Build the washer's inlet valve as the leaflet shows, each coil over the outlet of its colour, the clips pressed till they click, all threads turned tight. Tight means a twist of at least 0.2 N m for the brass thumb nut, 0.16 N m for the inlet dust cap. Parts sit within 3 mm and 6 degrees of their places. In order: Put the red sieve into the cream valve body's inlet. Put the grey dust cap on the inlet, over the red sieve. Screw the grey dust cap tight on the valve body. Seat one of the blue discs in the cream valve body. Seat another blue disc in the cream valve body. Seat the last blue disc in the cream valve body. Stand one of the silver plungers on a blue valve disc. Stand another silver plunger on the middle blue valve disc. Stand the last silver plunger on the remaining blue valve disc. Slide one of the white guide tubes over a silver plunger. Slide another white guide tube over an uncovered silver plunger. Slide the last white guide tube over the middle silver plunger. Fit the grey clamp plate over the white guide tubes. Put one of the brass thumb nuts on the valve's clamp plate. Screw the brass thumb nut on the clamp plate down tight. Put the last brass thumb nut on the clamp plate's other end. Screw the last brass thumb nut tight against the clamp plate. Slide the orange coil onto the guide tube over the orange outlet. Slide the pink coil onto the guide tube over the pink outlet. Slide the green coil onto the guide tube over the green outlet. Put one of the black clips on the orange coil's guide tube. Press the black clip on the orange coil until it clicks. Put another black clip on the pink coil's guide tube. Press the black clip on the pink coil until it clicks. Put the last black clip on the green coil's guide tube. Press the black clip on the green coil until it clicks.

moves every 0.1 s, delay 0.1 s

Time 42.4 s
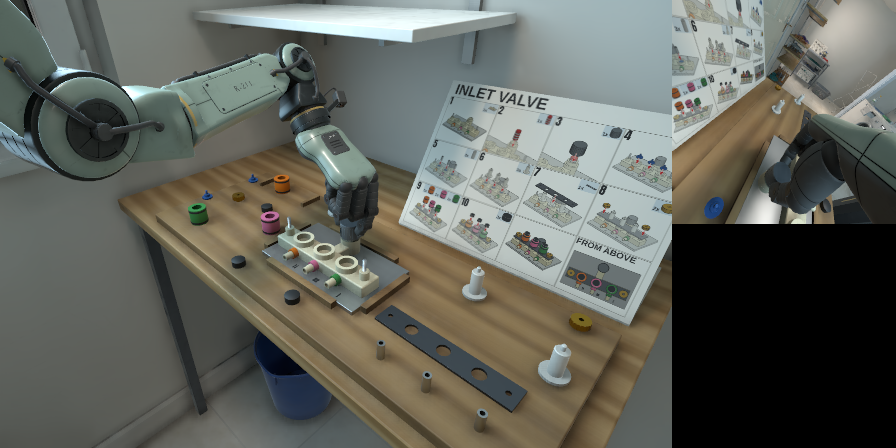C531 R505588401500600500565500424016t520531649i520580649m508553576r486552567e435527348

R500500500500469500500t500499500
R500500499500461500500t500499500i500501500
R500499499500461500500t500498500i500501500
R500500499501462499500t500496500i500503500
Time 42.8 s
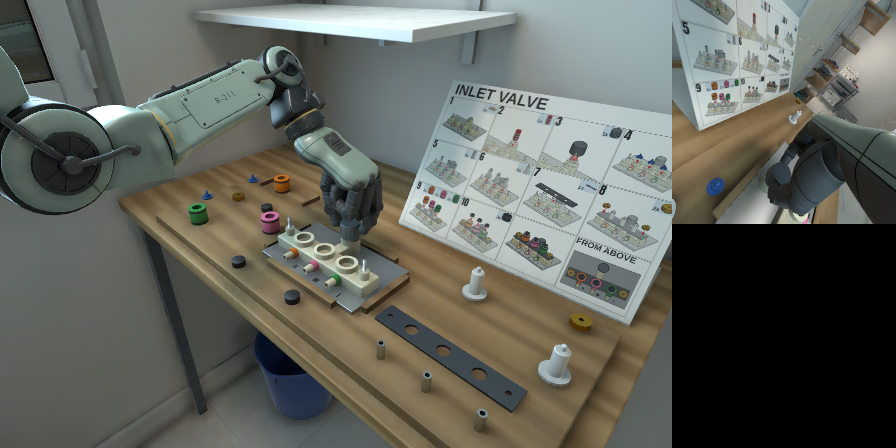C531 R505588401499600500592500461019t520529649i520582649m508553576r486551568e428535335

R500501500501464499500i500502500
R500501500501466500500i500502500m500499505r500499504
R500500500501468500500t499499500i499502500m500500507r500499506
R500500500501469499500m500500507r500498508
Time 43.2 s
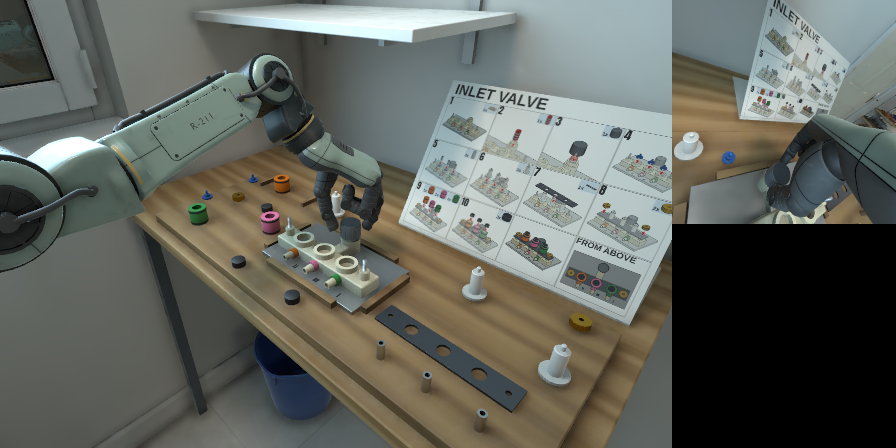C531 R505588401499600500598501520024t520525649i520585649m508553581r486550572e423539324

R500500500501470500500m499500507r500499506
R499500500501472500500i500501501m499499506r500499505
R500500501501472500500
R500501500500472500500m500500502
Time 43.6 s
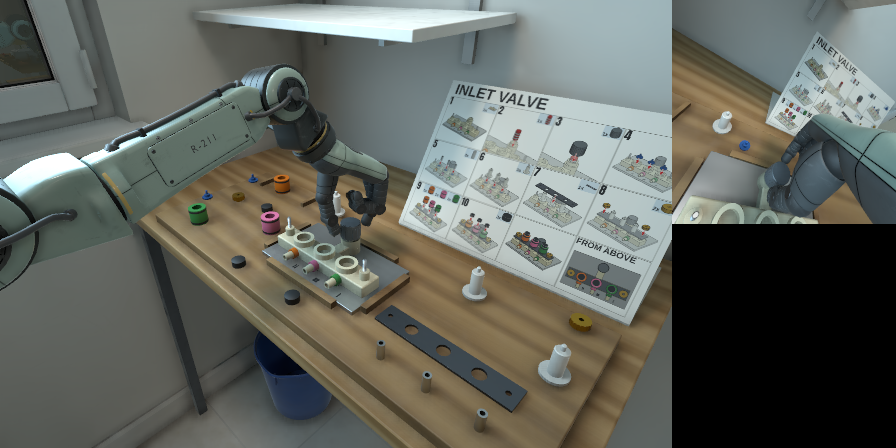C531 R505588401500600500579500561025t519525649i520587650m508552588r486548579e423540319

R500500500501472500500
R500500500501472501500m500501501
R500500500500471501500
R500500501500470501500
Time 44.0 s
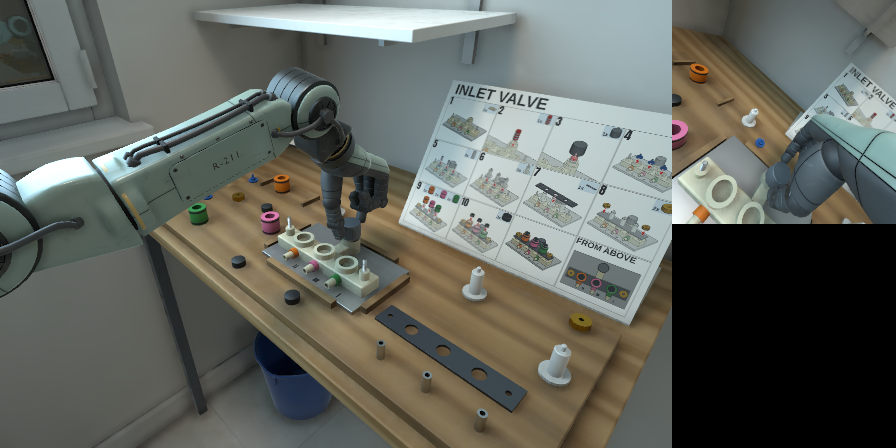C531 R505588401500600500551500586025t519525649i520587650m508552589r486548579e428539320

R500500501500470501500
R500500500500468501500
R500500500500465501500
R500500500500463501500
